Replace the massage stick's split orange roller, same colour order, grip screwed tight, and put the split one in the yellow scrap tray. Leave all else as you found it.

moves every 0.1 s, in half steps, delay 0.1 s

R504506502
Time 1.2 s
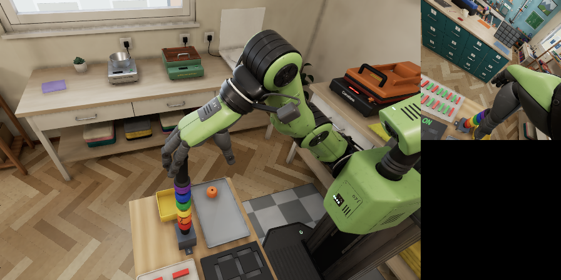C544 R500587325500600500403500474096t515488623i521606624m504606625r487607622e563592363

hold
Ri501500500r500489501
Ri502500500m501500500r500458494
Rm502500500r502437467
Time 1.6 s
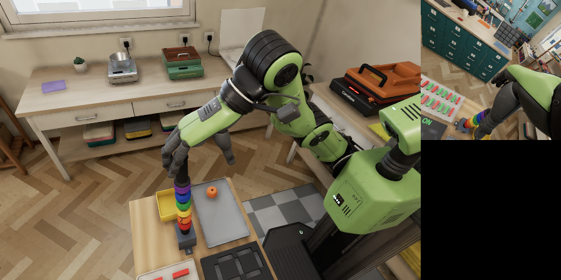C544 R500586325500600500403500474096t515488623i522605624m504606625r487598623e563592363

Rm502500500r503452448
Ri501500500r502481459
Rr501497481
Rr500499493
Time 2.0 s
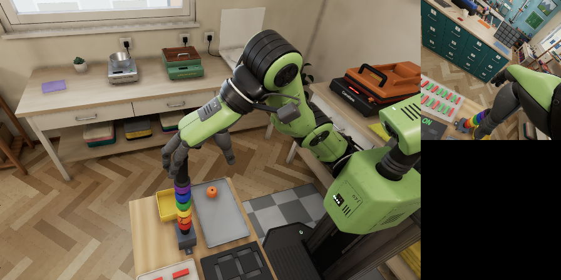C544 R500586325500600500403500474096t515488623i524605624m506606625r490540571e563592363

Rr500500495
R503504504
R503498504e499490502
R505486503e497480501
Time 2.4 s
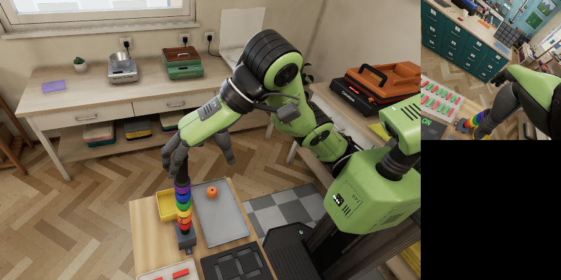C544 R500586325500600500403500474096t515488623i524605624m506606625r490540566e564592363

R504476502e500468500
R504468502e504458502
R504458502e510448503
R504450502e513440504
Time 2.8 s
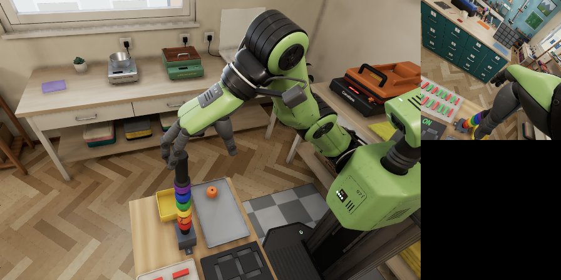C544 R500579326500600500403500474096t515488623i524605624m506606625r490540566e563586363

R504452502e510444503
R502458501e505450503
R500462500e502454501
R502458501e504452502
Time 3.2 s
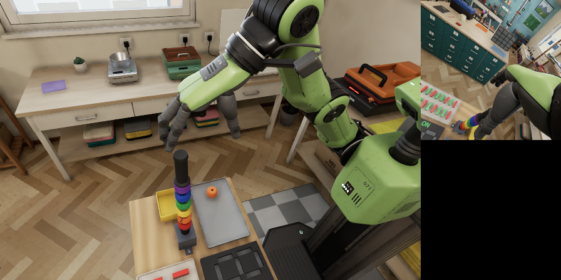C544 R500567326499600500403499475096t515488623i524605624m506606625r490540566e565574364

R502458501e502452501
R502460501e502454501
R502462501e500454500
R502462501e500454500
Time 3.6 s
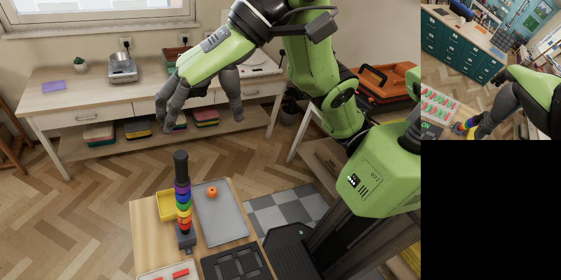C544 R500558326499600500403499475096t515488623i524605624m506606625r490540566e565564364

R502458501e502452501
R504460502e502454501
R504458502e502454501
R502460501e502454501
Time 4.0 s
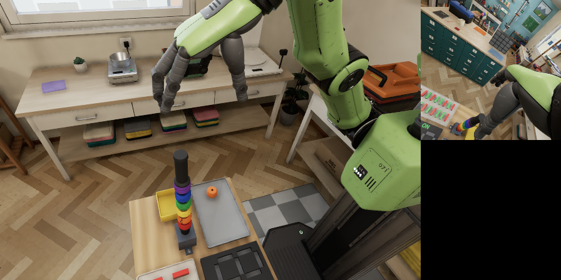C544 R500548326499600500403499475096t515488623i524605624m506606625r490540566e565554363

R501460503e502452501
R502458501e504452502
R502458501e504452502
R502464501e498458499
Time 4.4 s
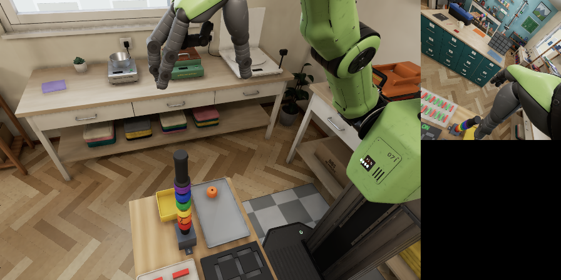C544 R500537326499600500403499475096t515488623i524605624m506606625r490540566e565544364

R502472501e487468498
R502484501e490478497
R503496504e497488501
hold
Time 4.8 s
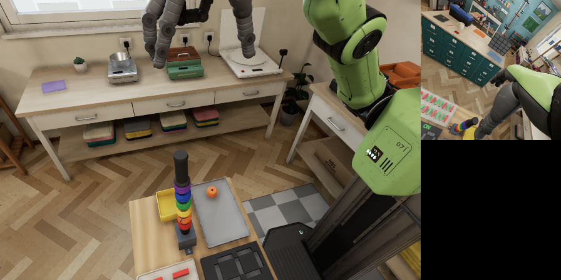C544 R500531325500600500403500474096t515488623i524605624m506606625r490540566e563536363

hold
hold
R504506502
hold
R504504502
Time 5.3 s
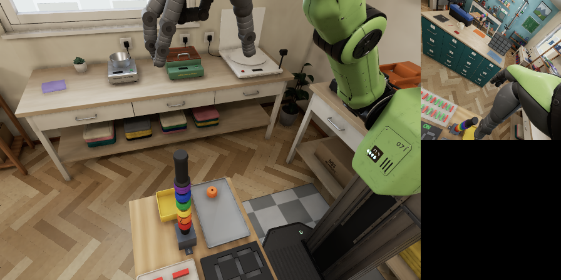C544 R500531325500600500403500474096t515488623i524605624m506606625r490540566e563537363

R505496503e502488501
R505486503e500480500
R504476502e500468500
R502468501e502458501
